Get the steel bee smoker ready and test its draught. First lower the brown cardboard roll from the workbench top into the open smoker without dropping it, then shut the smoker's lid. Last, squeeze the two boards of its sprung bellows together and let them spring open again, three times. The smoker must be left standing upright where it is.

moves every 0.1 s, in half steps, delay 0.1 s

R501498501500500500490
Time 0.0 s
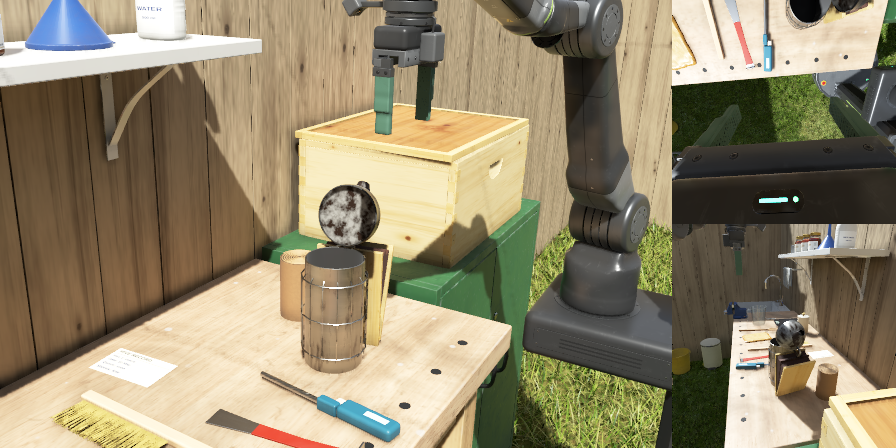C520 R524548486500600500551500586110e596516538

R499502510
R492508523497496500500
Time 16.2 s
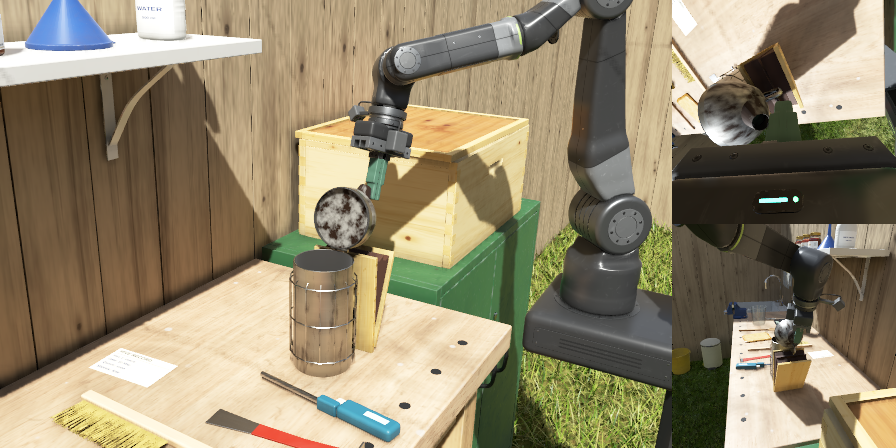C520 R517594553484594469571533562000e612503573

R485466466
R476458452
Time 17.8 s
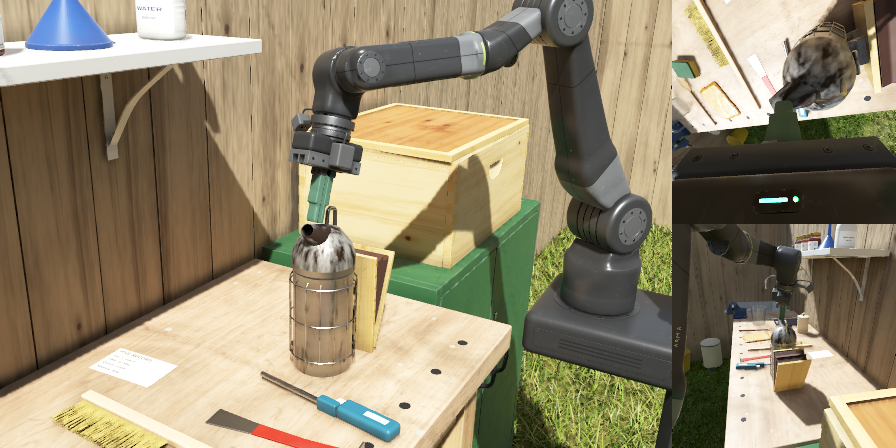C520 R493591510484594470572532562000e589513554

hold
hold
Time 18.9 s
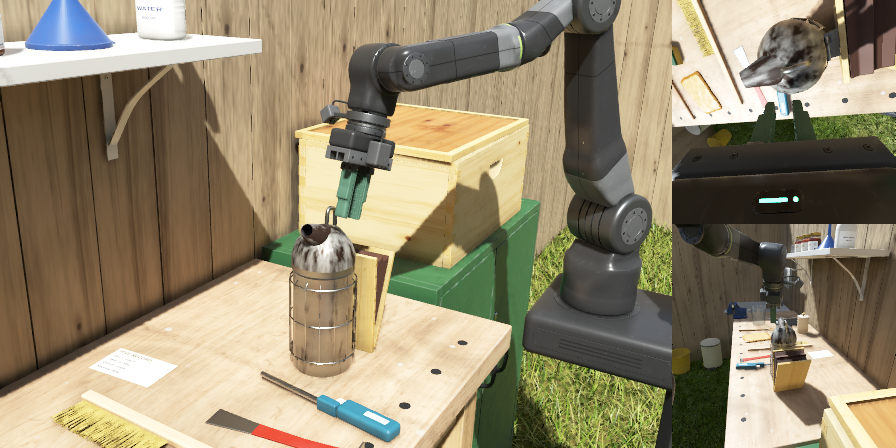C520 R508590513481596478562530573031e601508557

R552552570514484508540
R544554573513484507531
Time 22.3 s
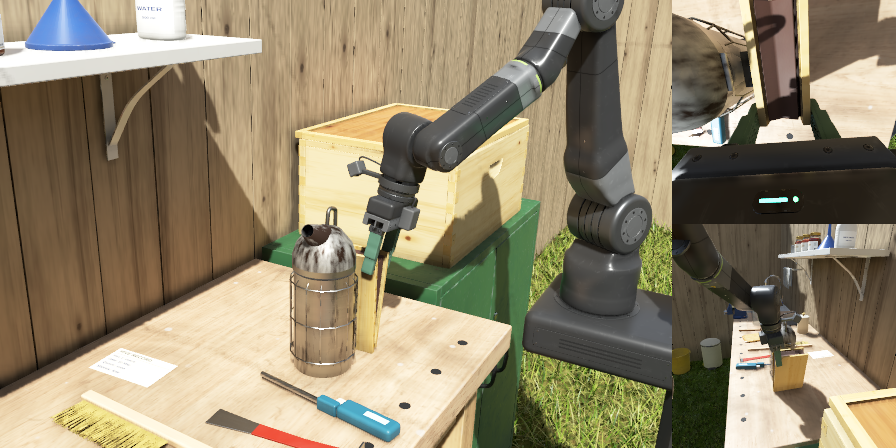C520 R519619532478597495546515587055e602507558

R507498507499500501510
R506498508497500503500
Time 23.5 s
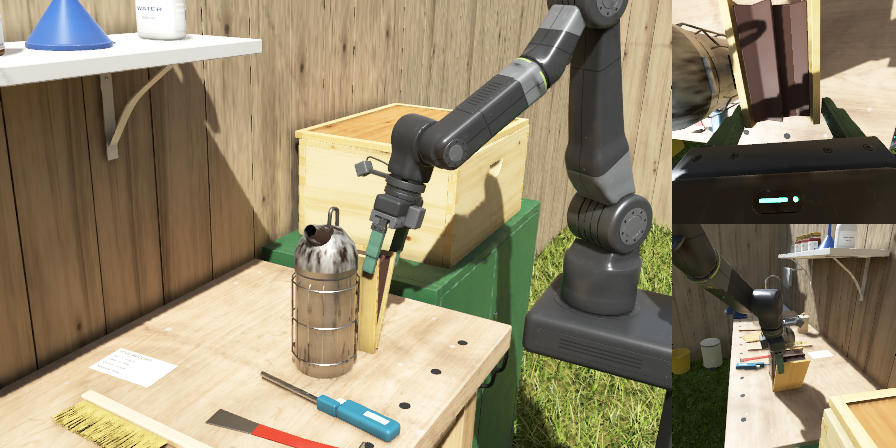C520 R521620535475596490546521586083e605506561

R497496494506500497490
R497496492506500497490
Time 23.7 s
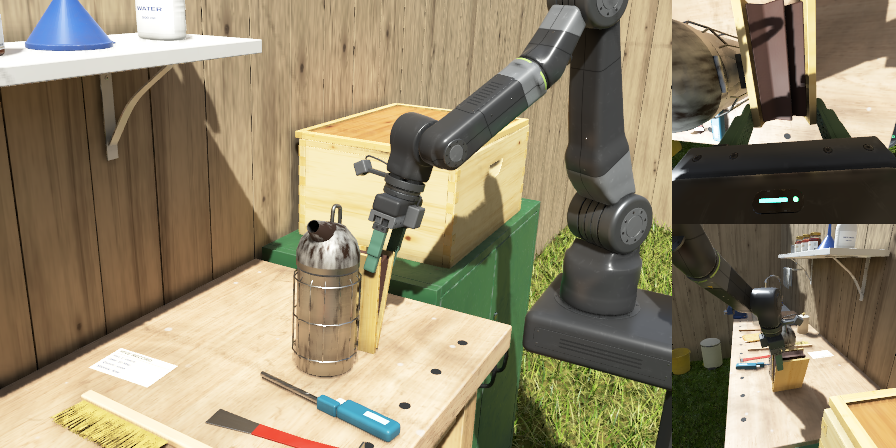C520 R520620534475597491546519587067e605506561

R497496494506500497490
R500498497503500497490
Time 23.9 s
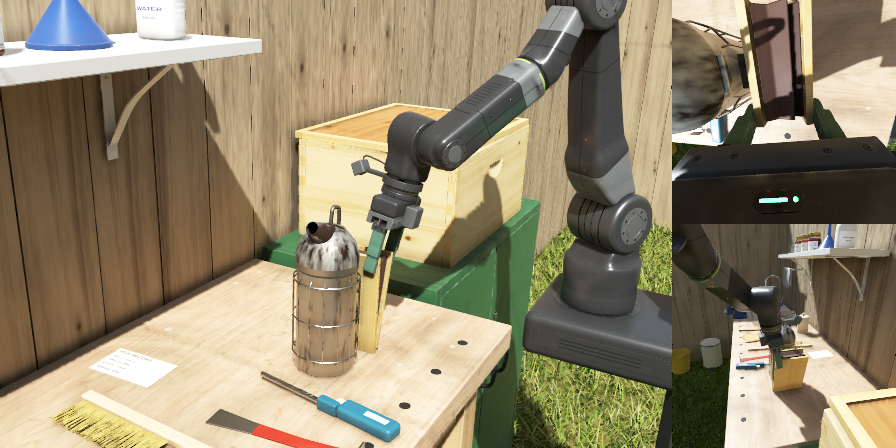C520 R520619533477597494546517587061e604506560

R503498500501500499490
R506500503500500500490
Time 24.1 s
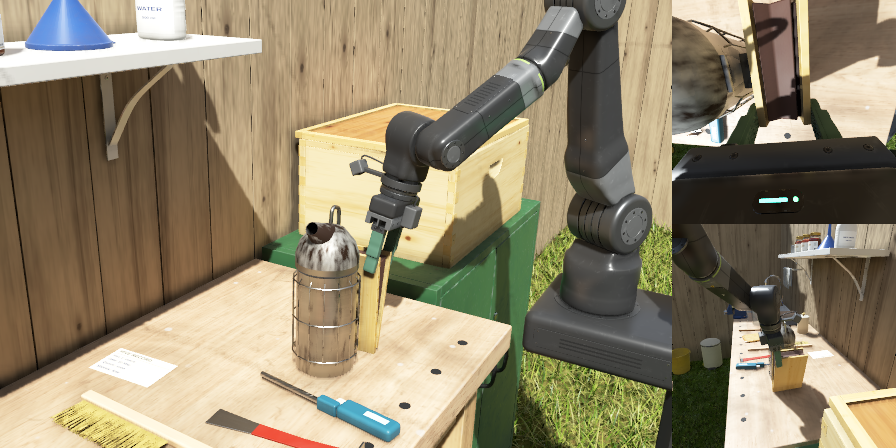C520 R520619533478597495546515587055e603507559

R507500504
R507500507500500500504
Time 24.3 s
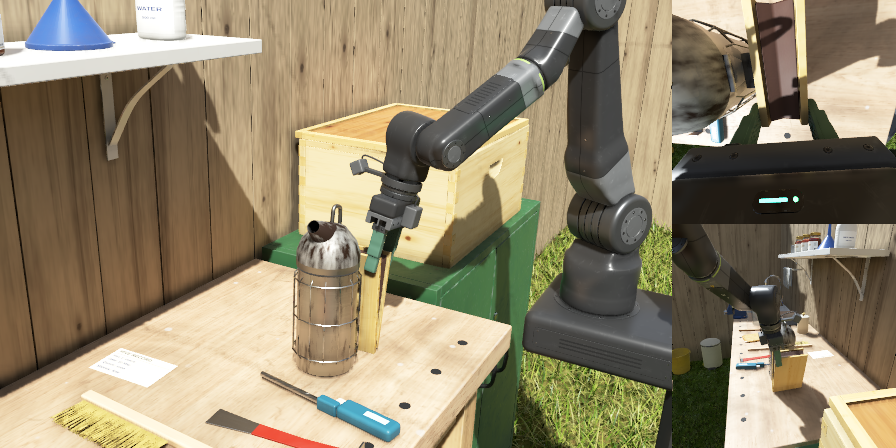C520 R520619533477597495546516587052e604507559

R507500507500500500514
R507502510497500500500
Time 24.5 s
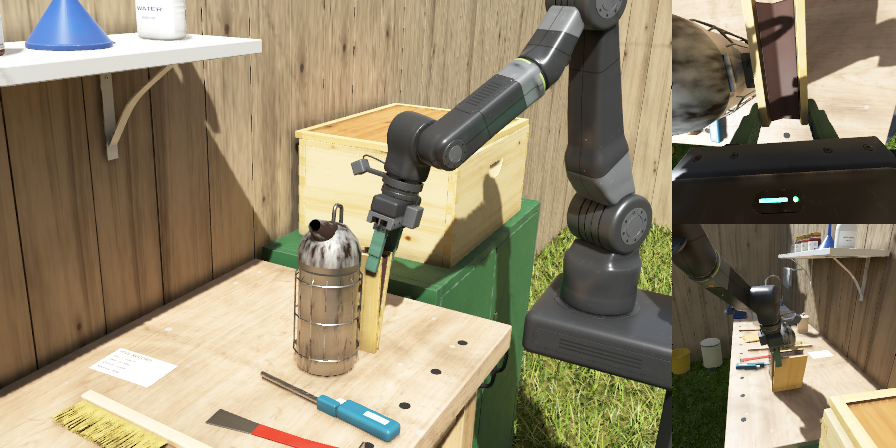C520 R520619534477597494546516587053e604506560

R507500510494500503510
R506502511494500503500
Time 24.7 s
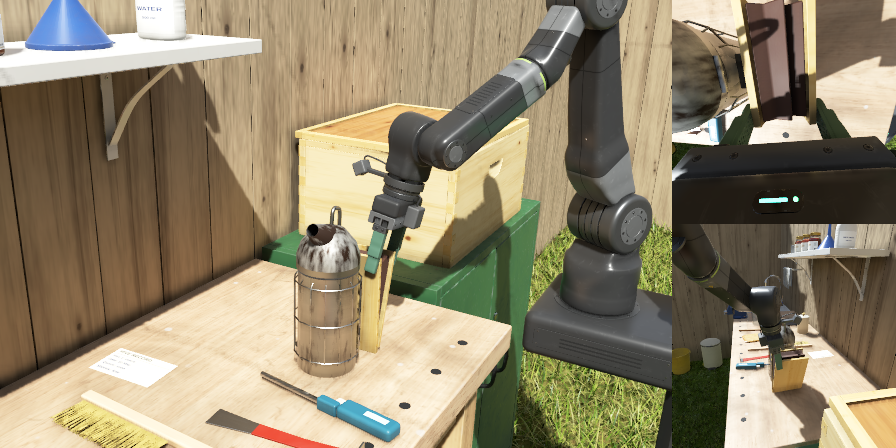C520 R521620534477597493546517587078e604506560

R506500511494500503507
R506502511494502503500
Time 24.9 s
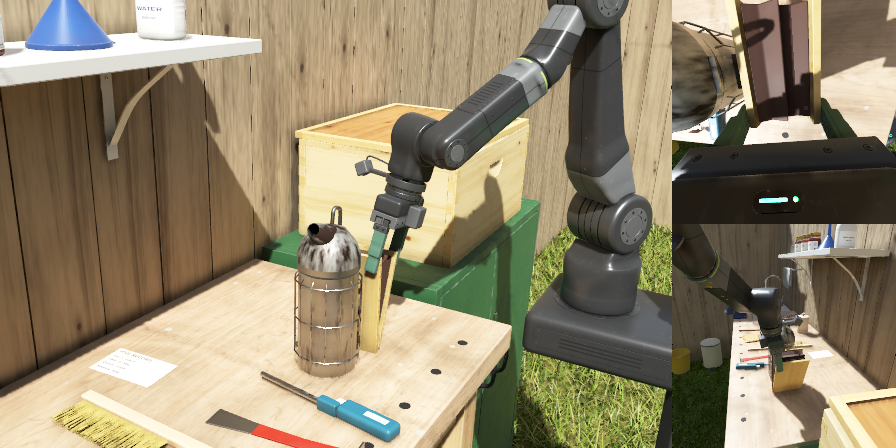C520 R522620535476597491545519587085e605506561

R506502508497502503504
R504502504499500501500
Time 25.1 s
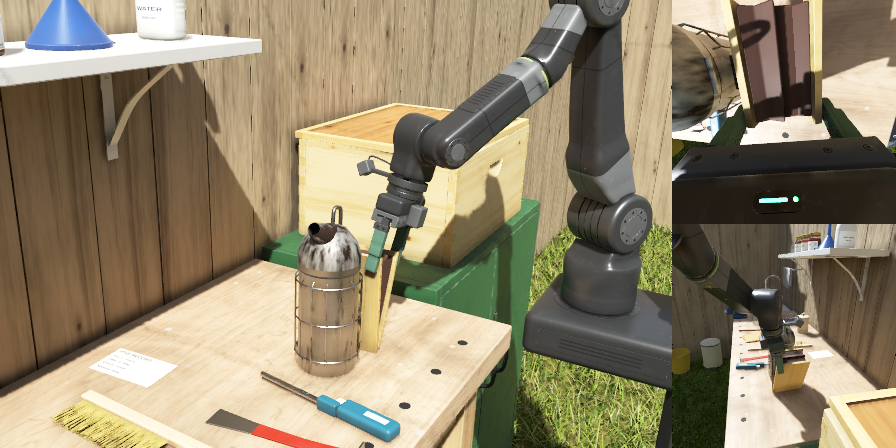C520 R522620536474596489546522586090e606505562

R503500503500500500486
R500498500501500499500
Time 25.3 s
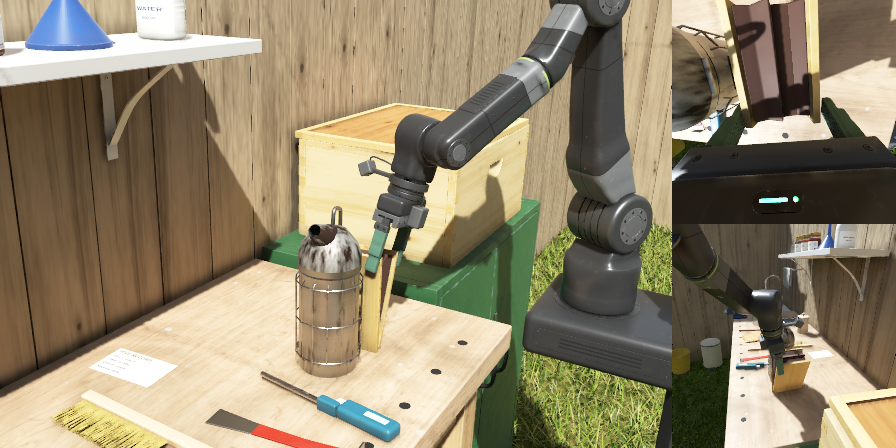C520 R522620536474596489546522586090e606505562

R500496497503500497476
R497496494506500497500
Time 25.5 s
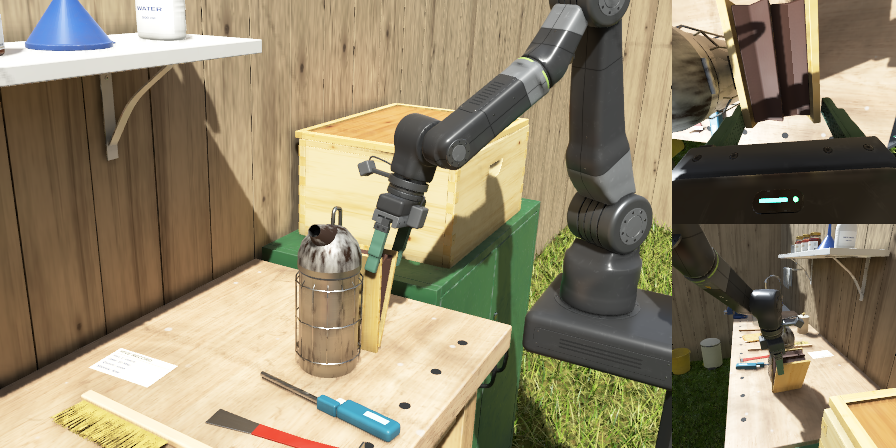C520 R522620536475596490546521586087e606505562

R497496494506500497490
R496498493506500497490
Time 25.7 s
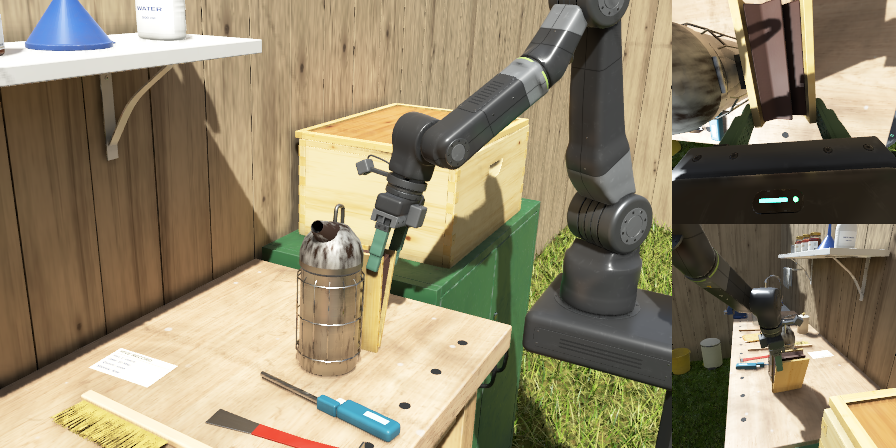C520 R522620535476597492546519587069e606506561

R497496494504500499490
R500496497504500499490
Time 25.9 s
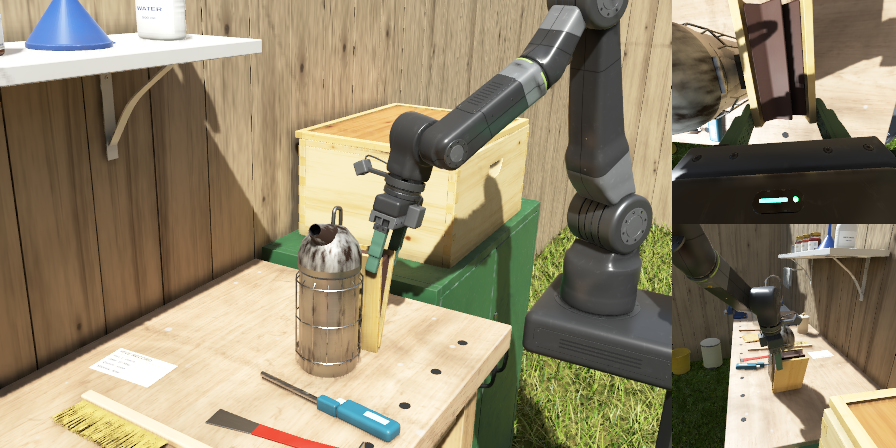C520 R521619534477597494546516587069e605506560

hold
R503498503500500500490
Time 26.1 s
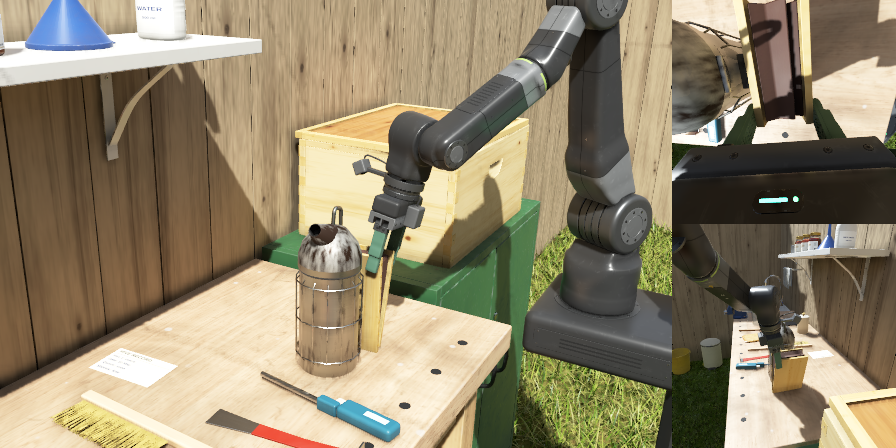C520 R521619534478597495546515588063e604506560

R503498503500500500490
R503498503500500500490
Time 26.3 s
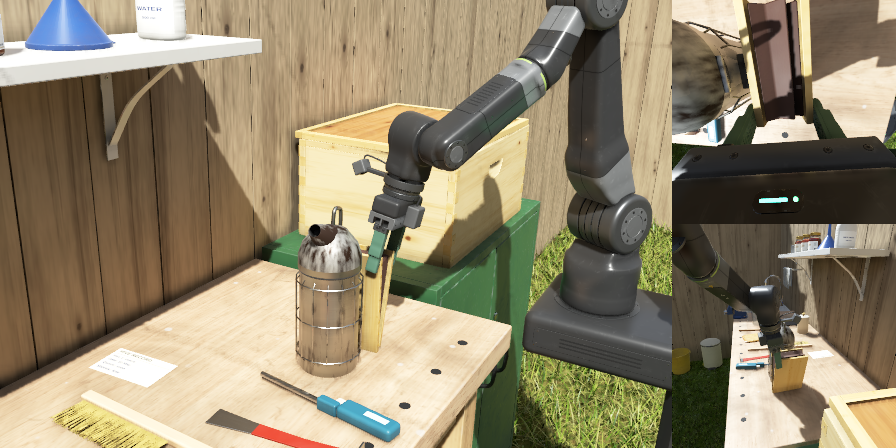C520 R521619534478597495546515588063e604506560

hold
hold
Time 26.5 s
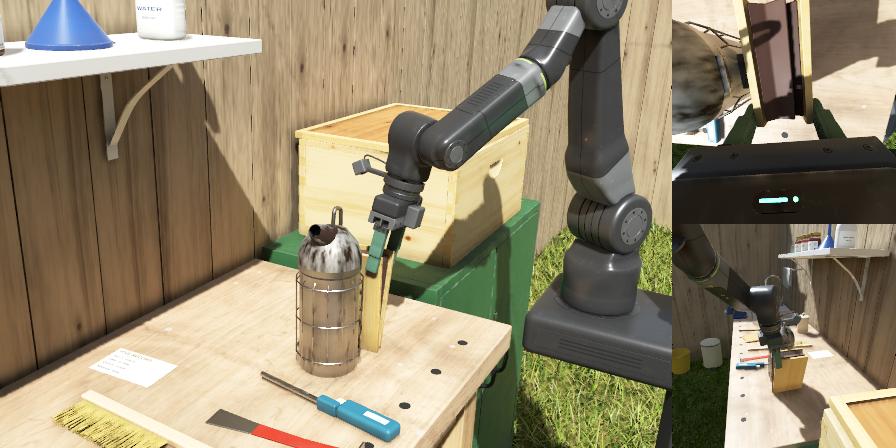C520 R521619534478597495546515588057e604506560

R501500501500502500490
R501500501500502500490
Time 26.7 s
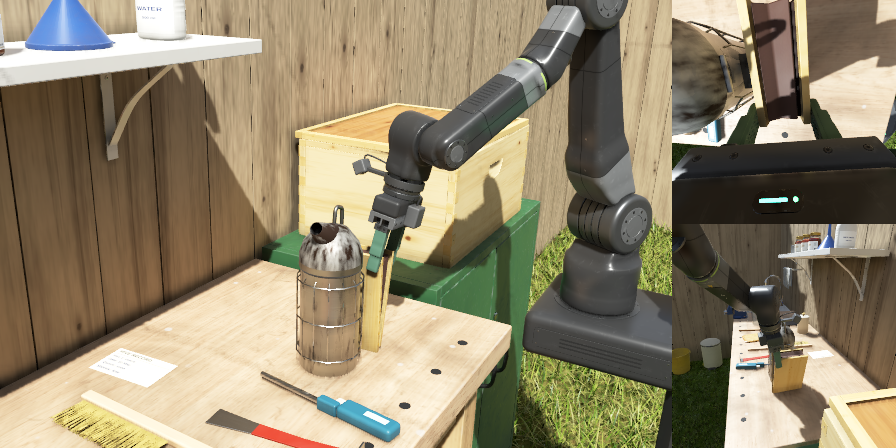C520 R521619534477597495546515588057e604506560

R501500501500500500490
hold
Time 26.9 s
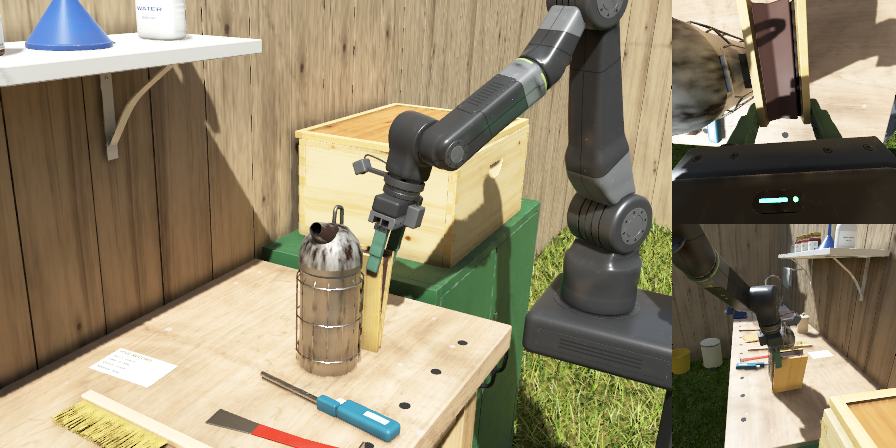C520 R521619534477597495546515587057e604506560

hold
R503500503500500500490
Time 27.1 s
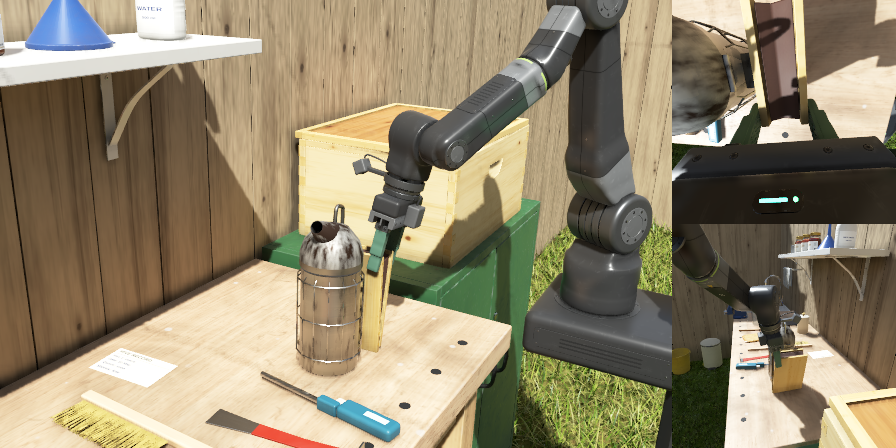C520 R521619534477597495546515587052e604506560

hold
hold
hold
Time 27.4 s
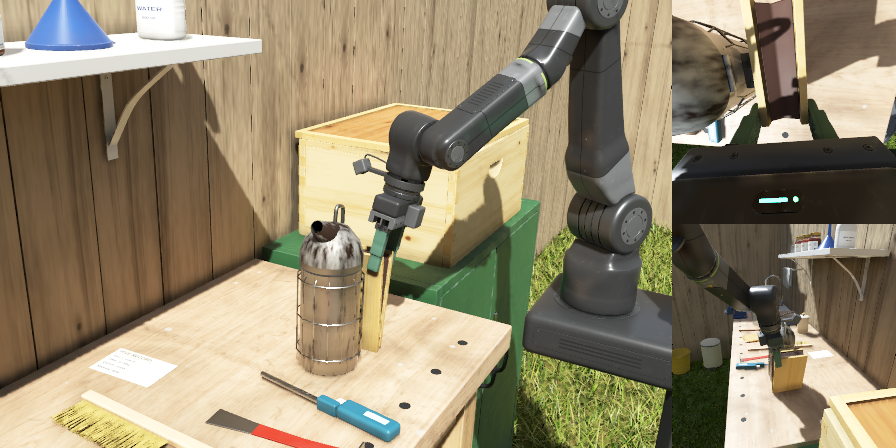C520 R521619534477597495546515587052e605506560

hold
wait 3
R506500506499500499510
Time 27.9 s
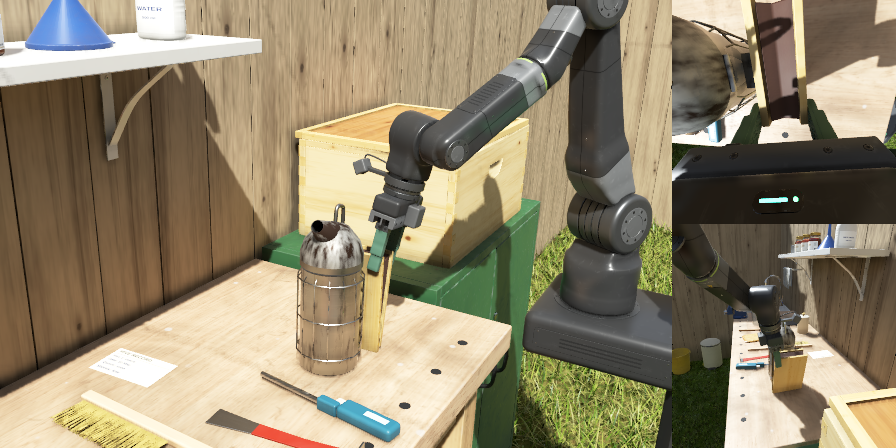C520 R521619534477597495546515587051e605506560

R509502508497500500515
R510502510
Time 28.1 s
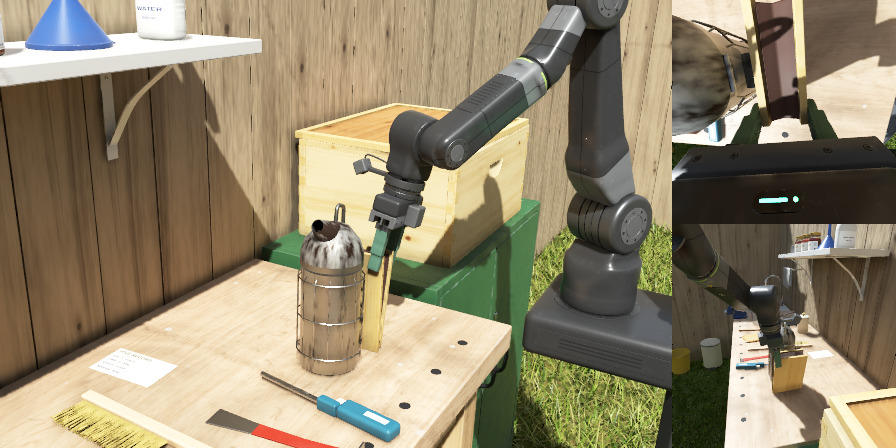C520 R521619534477597494546516587051e605506560

R509504511499500501525
R504502510494500503500
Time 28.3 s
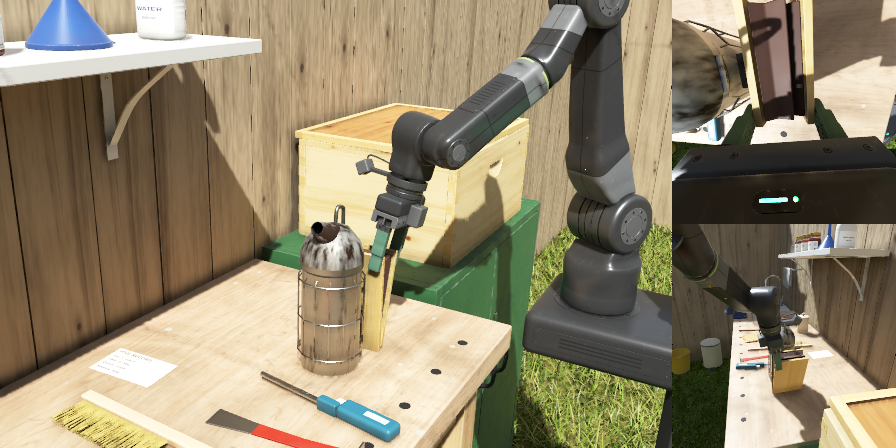C520 R522620535477597493546517587076e606506561

R506502511494500503508
R506502511494500503500
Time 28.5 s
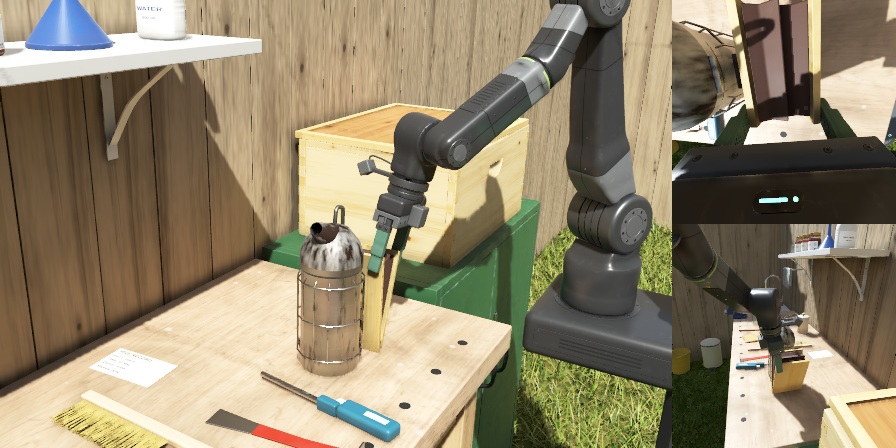C520 R523620536476597491546520587086e606505562

R506502508496500501508
hold
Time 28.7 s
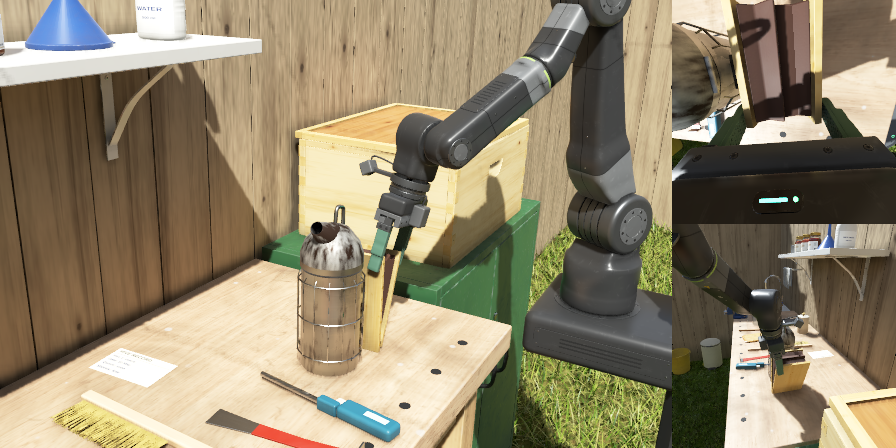C520 R523620537475596489545522586094e607505562

R503498503
R507484504
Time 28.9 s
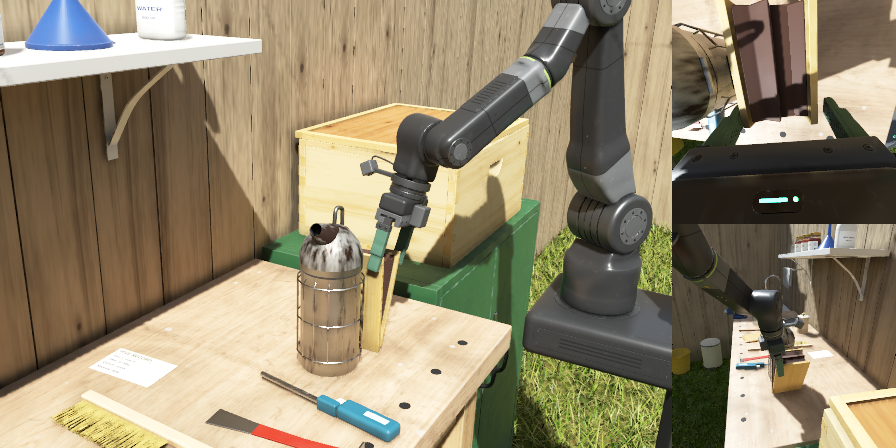C520 R523620537475596489545522586095e607505563

R511466505499500501515
R523446505
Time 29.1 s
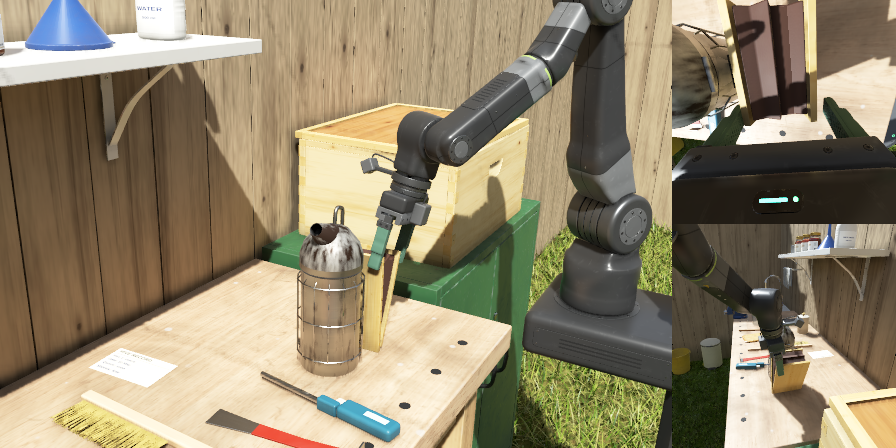C520 R524618538475596489545522586104e608505563

R534432502
R548424496
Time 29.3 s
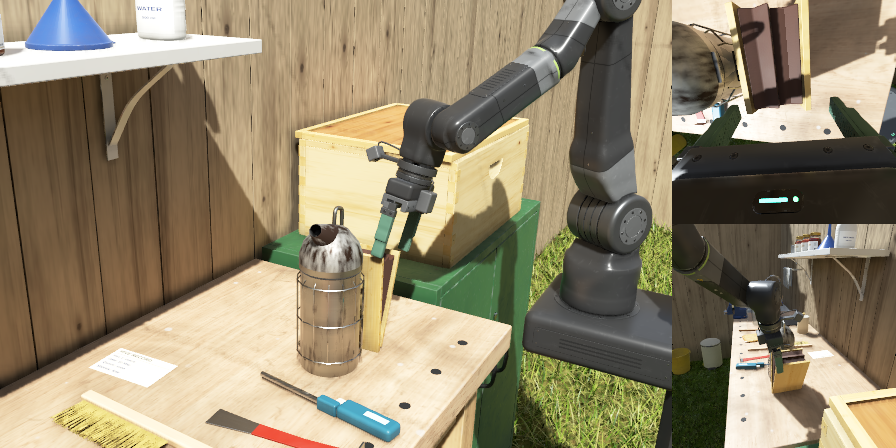C520 R527612538474596488545523586110e613503566

R555424492
R547440495
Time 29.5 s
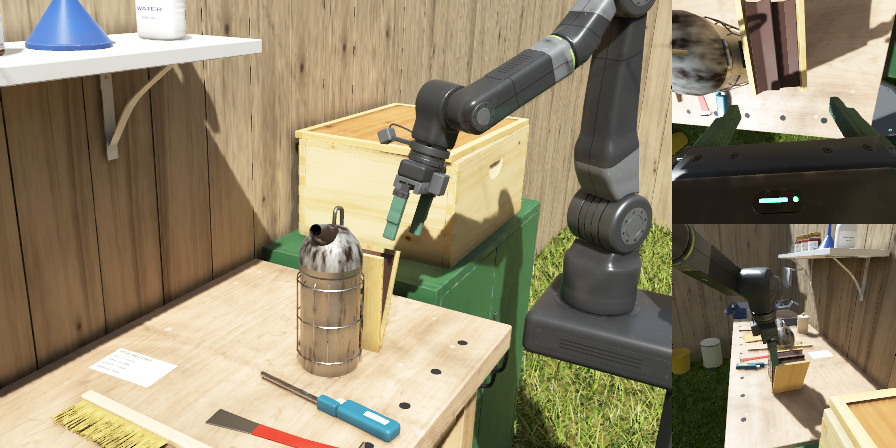C520 R532604537474596488545523586110e621502569

R531460497
R513482498
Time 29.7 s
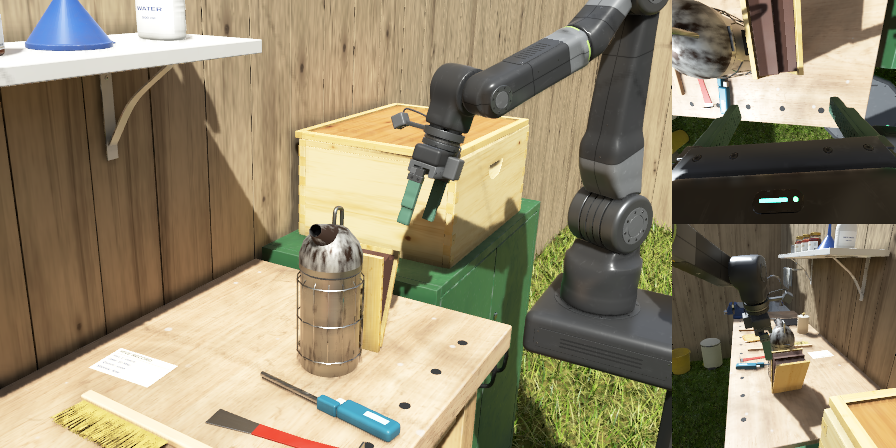C520 R536598537474596488545523586110e628501573

R503494500
hold
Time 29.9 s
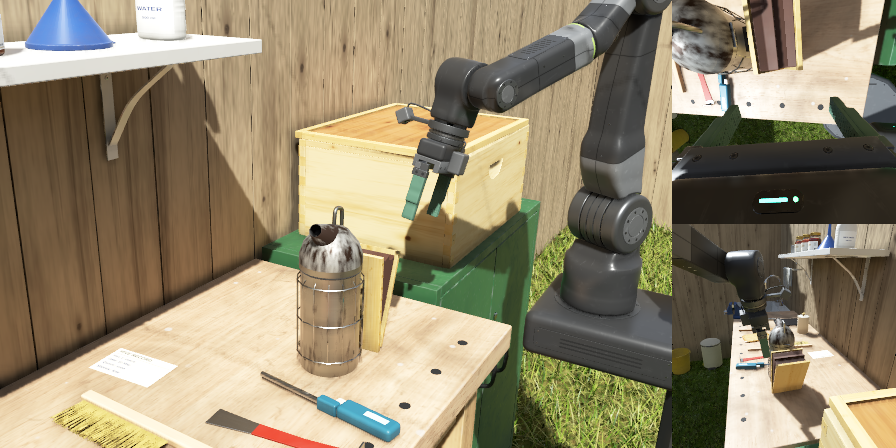C520 R537597536474596488545523586110e630501575

hold
hold
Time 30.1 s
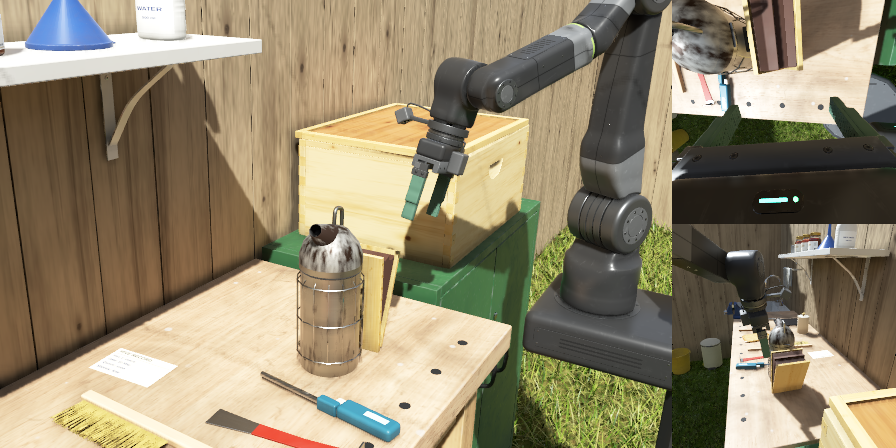C520 R537597536474596488545523586110e630501575

R501500501
hold
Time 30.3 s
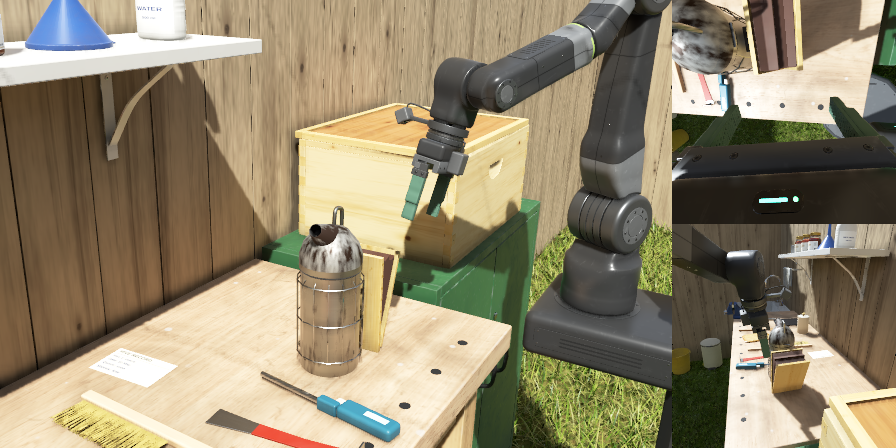C520 R537597536474596488545523586110e630501575

hold
hold
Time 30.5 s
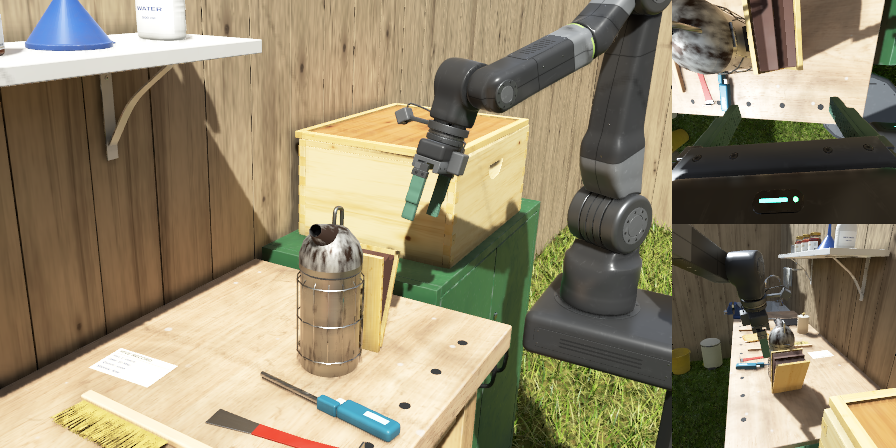C520 R537597536474596488545523586110e630501575

hold
hold
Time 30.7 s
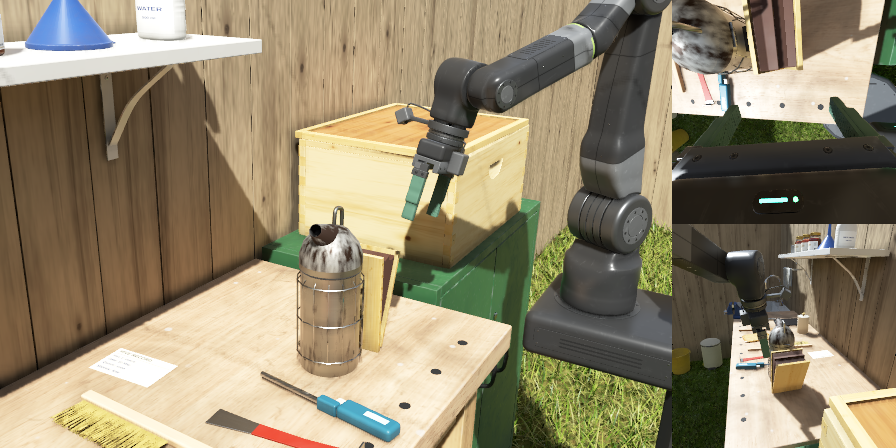C520 R537597536474596488545523586110e630501575

done
